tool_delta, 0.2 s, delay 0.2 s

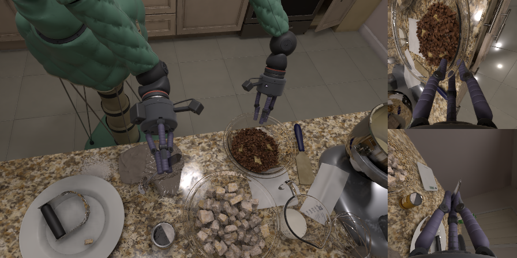R -25 464 176, 19 8 -98, 12 -99 -6, 6. L 280 663 439, -9 82 -57, -76 31 57, 25. Camera 734, 6 86 50, 100 -7 0

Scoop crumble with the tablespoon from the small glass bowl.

R553522463501503543494 L500500501500499500476
